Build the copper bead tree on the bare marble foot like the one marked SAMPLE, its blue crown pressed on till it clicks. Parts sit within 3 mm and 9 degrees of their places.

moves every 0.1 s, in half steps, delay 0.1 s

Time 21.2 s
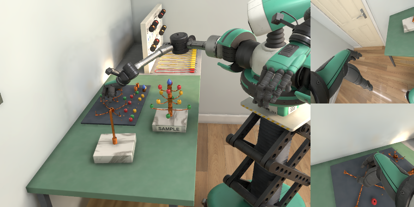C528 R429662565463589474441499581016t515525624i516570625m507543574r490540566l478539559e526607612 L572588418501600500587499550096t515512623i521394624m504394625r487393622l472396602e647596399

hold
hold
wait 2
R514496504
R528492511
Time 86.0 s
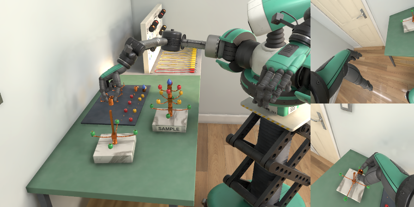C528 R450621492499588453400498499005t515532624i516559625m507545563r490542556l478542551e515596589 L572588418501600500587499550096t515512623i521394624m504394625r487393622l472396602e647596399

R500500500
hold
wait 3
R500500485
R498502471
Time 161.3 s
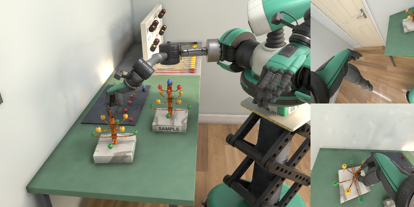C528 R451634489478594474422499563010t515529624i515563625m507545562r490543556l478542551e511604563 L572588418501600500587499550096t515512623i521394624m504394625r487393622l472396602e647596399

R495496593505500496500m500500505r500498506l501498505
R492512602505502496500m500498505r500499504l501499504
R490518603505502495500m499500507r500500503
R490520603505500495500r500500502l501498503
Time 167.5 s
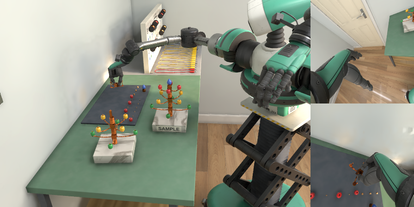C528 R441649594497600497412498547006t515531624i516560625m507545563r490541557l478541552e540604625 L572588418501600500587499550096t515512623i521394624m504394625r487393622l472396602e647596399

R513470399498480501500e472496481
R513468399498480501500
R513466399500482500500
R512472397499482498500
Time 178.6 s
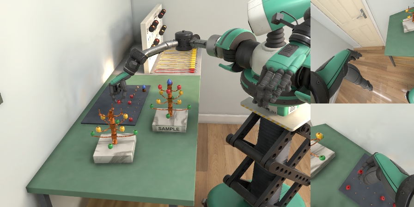C528 R448648542500597474400499499004t516532624i516560625m507544566r490541558l479540553e531606618 L572588418501600500587499550096t515512623i521394624m504394625r487393622l472396602e647596399

R482448407
R482448409m500501498r499501499l500501499
R482448409
R484448409
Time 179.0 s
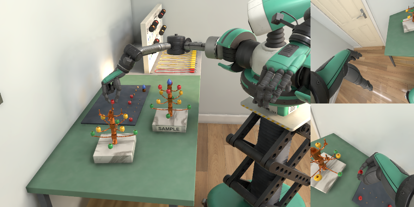C528 R445637522500597475400499499004t516532624i516560625m507544563r490541557l478541551e520606602 L572588418501600500587499550096t515512623i521394624m504394625r487393622l472396602e647596399

R484448409
R483450411
R485456417
R488464429
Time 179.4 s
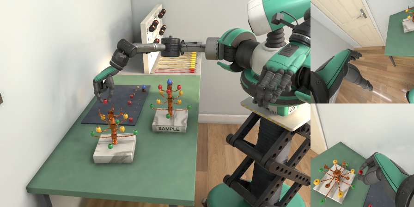C528 R441626502500597475400500499005t516532624i516560625m507545563r490542556l478542551e513603583 L572588418501600500587499550096t515512623i521394624m504394625r487393622l472396602e647596399

R490484451
R494502473
R497506490500498500500
hold
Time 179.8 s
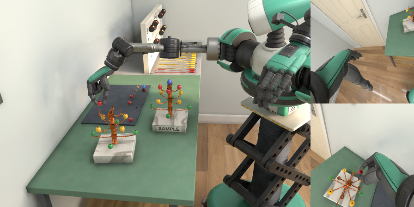C528 R439622490500597475400499499005t516532624i516560625m507545563r490542556l478542551e511600571 L572588418501600500587499550096t515512623i521394624m504394625r487393622l472396602e647596399

hold
hold
R500498500
hold
hold
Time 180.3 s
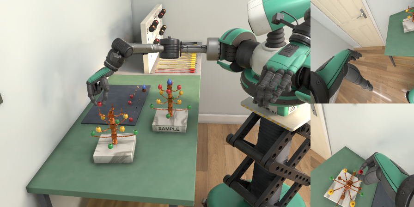C528 R439623490500597475400500498005t516532624i516560625m507545563r490542556l478542551e511600570 L572588418501600500587499550096t515512623i521394624m504394625r487393622l472396602e647596399

R500500485
R499502473
R498504478
R498504492
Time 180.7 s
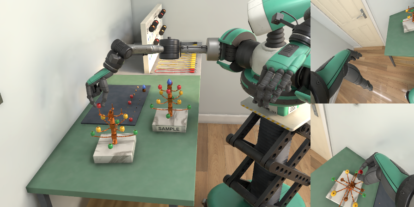C528 R439623487500597475400500498005t516532624i516560625m507545563r490542556l478542551e511600568 L572588418501600500587499550096t515512623i521394624m504394625r487393622l472396602e647596399

R500504500
R501506502
R501508502
R500508500
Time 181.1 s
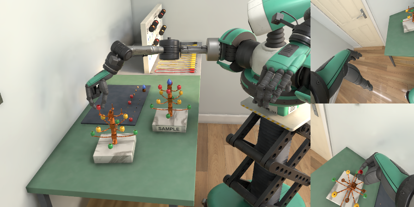C528 R438624486500597475400499498005t516532624i516560625m507545563r490542556l478542551e511600567 L572588418501600500587499550096t515512623i521394624m504394625r487393622l472396602e647596399

R502508499
R502506499
R501504502
Rt502512497i501490497r500501499
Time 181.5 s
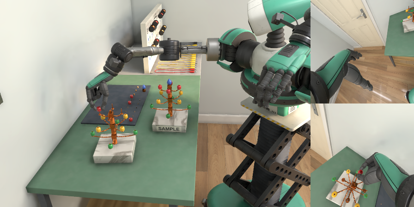C528 R439626486500597475400499498005t516532624i516560625m507545563r490542556l478542551e511601567 L572588418501600500587499550096t515512623i521394624m504394625r487393622l472396602e647596399

R500502500
hold
hold
hold
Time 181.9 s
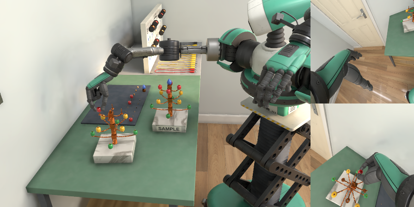C528 R439626486500597475400499498004t517533624i516560625m507545563r490543556l478542551e511601567 L572588418501600500587499550096t515512623i521394624m504394625r487393622l472396602e647596399

R502504501
R502510501
R501512502
R498510501t500511496i502488496
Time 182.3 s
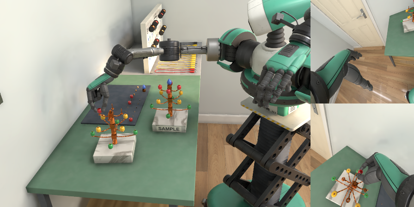C528 R439628486500597475400499498004t517533624i516560625m507545563r490543556l478542551e511602568 L572588418501600500587499550096t515512623i521394624m504394625r487393622l472396602e647596399

hold
R500502500
hold
hold
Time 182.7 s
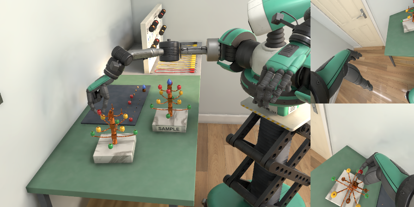C528 R439629486500597475400499498004t517533624i516560625m507545563r490543556l478542551e511602568 L572588418501600500587499550096t515512623i521394624m504394625r487393622l472396602e647596399

hold
hold
R501498502
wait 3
R501500502t500505498i501494498
R501502502t500501500i500499500
Rt500499500i500501500
R500498500t500499500i500502500
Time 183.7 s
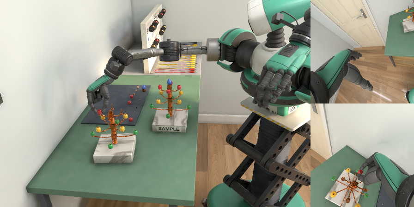C528 R439629487500597475400499498006t516532624i516560625m507545563r490543556l478542551e511603568 L572588418501600500587499550096t515512623i521394624m504394625r487393622l472396602e647596399

R501480504t500498500i500502500
R502464514t500498500i500503500
R512470542501496502500t500494500i500506500m500499504r500499504l501498502
R524490570500492500500t499495500i499505500m500499506r500499503l500499503
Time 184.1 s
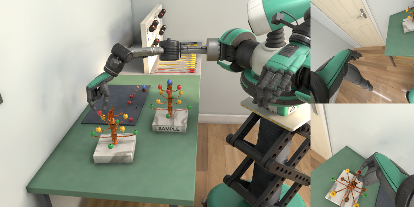C528 R439626488500597475400499498009t516530624i516563626m507545563r490543556l478542551e511601569 L572588418501600500587499550096t515512623i521394624m504394625r487393622l472396602e647596399

R532512589500488500500i499504500m499500507r500498507l501498506e517510601
R533526594500486500500m499500506r500499504l500499504e527510609
R536536596500486500500m500500502
R538538595499486498500m500500502r500500502l500500502
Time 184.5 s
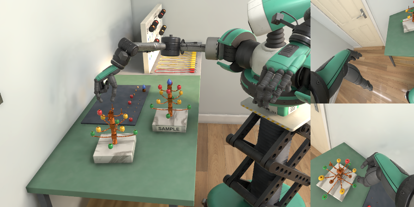C528 R445627505501597475400498490016t516525624i515569626m506544570r490541562l479540556e514603589 L572588418501600500587499550096t515512623i521394624m504394625r487393622l472396602e647597399

R538538595499486498500m500500502r500500502
R538536595500486500500r500500502
R537538593500486500500m500500502r500500502l501500501
R534544590499486498500m500500502
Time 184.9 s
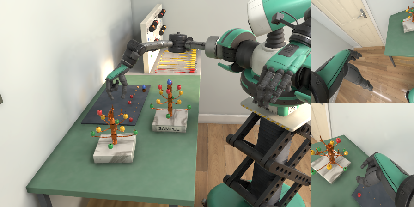C528 R452635526503597475402498480016t516525624i515569626m506543572r490541564l478539558e525605611 L572588418501600500587499550096t515512623i521394624m504394625r487393622l472396602e647596399

R529560579499486498500l500500501
R524574562500486500500
R514580535500488500500
R505580511499490498500
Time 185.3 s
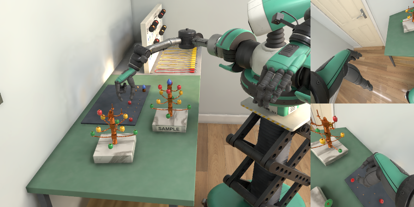C528 R459648543505597475405498470016t515525624i515569626m506543574r490541565l478539559e538605624 L572588418501600500587499550096t515512623i521394624m504394625r487393622l472396602e647596399

R499564498499492498500
R501544496500496500500
R501520498
hold
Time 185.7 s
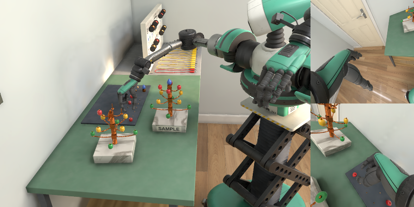C528 R460662544508597476406498465016t515525624i515569626m506543574r490541566l478539559e539606624 L572588418501600500587499550096t515512623i521394624m504394625r487393622l472396602e647596399

hold
hold
hold
R501512496
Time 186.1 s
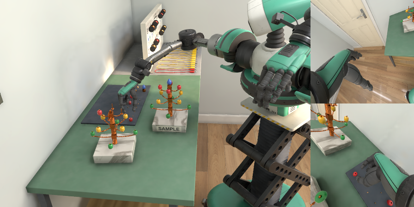C528 R460663544507597476406498465016t515525624i515569626m506543574r490541566l478539559e539606624 L572588418501600500587499550096t515512623i521394624m504394625r487393622l472396602e647596399

R502524493
R502534491
R502536491
R504530493
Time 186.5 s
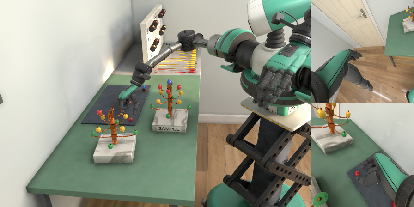C528 R460668542507597476406498465016t515525624i515569626m506543574r490541566l478539559e538607624 L572588418501600500587499550096t515512623i521394624m504394625r487393622l472396602e647596399

R503522495
R501512498
hold
hold
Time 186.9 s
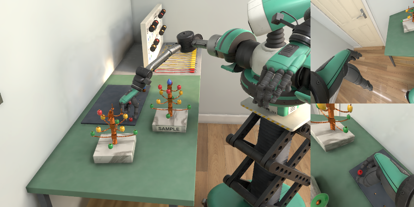C528 R460672541507597476406498465016t515525624i515569626m506543574r490541566l478539559e537608623 L572588418501600500587499550096t515512623i521394624m504394625r487393622l472396602e647596399

Rt499502500i500496500
R500500500t499505500i500494500
Ri500494500
Rt500504500i500494500
Rt501504500i501494500
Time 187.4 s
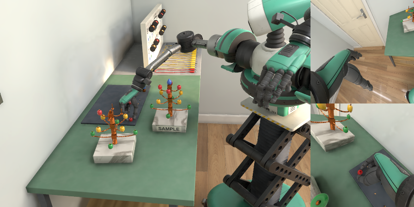C528 R460673541507597476406498465009t515529624i515564626m506543574r490541566l478539559e536609623 L572588418501600500587499550096t515512623i521394624m504394625r487393622l472396602e647596399

Rt500504500i501493500
Rt500499500i500496499
R502496499t501504499i501494498m500500499l501500500
R502482499t501509497i501491496m500500497r500500498l501500498
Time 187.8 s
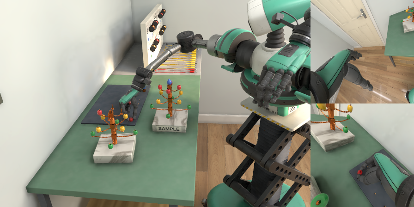C528 R460672541507597476406498465007t515530625i516559626m506543574r490541566l478539559e536609623 L572588418501600500587499550096t515512623i521394624m504394625r487393622l472396602e647596399

R500462500t502513496i502489496r500500497
R501438502502500499500m500500497l501500497
R501422496t501512497m500500497r500500497
R499416475499498498500m500500497r500500497l501500498
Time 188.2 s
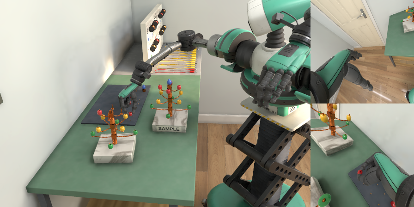C528 R460663542507597476406498465005t515531624i516559625m506544571r490540563l479539557e537607623 L572588418501600500587499550096t515512623i521394624m504394625r487393622l472396602e647596399

R499420452m500500497l500500498
R497430432m500500497r500500497l500500498
R496438420e454498455
R497442416m500500497r500501497l500501498
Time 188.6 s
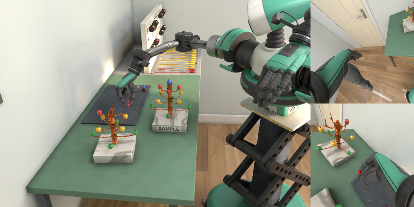C528 R460646530508597476407499464005t515531624i516559625m507544567r490540560l479540554e533607619 L572588418501600500587499550096t515512623i521394624m504394625r487393622l472396602e647596399

R497442416
R498446413m500500497l500501498
R496444414
R496444414t502512497m500501498r500501499l500501499
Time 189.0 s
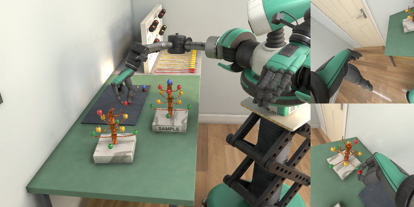C528 R460634511509597476407499464005t515531624i516559625m507544564r490541557l478541552e522606606 L572588418501600500587499550096t515512623i521394624m504394625r487393622l472396602e647596399

R497444416
R499450423
R498462434500500500500r499501499
R497482455
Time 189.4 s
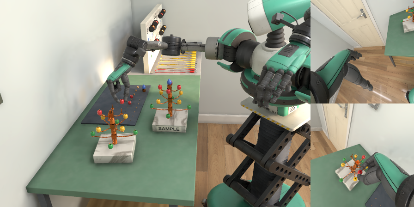C528 R459623494509597476407499464005t515532624i516559625m507545563r490542556l478542551e514603590 L572588418501600500587499550096t515512623i521394624m504394625r487393622l472396602e647596399

R499500475
R500506492
hold
hold
